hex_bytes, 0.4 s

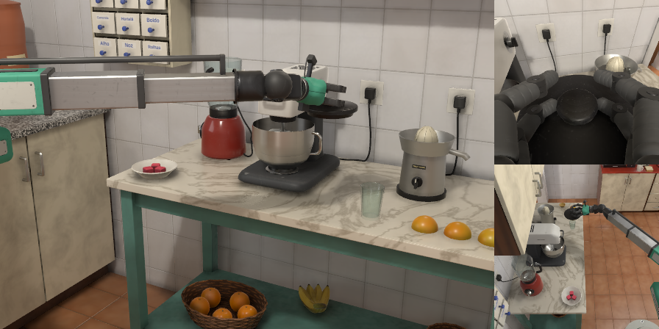R 227 320 1568, 63 24 74, 76 0 -65, 37, tips 19 -27 147, 18 26 147, -18 30 147, -18 -30 147. Camera 658, 0 31 95, 100 0 0

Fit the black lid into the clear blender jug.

9EA80077E800800800B468008008008008008008007E67F380081A7F3
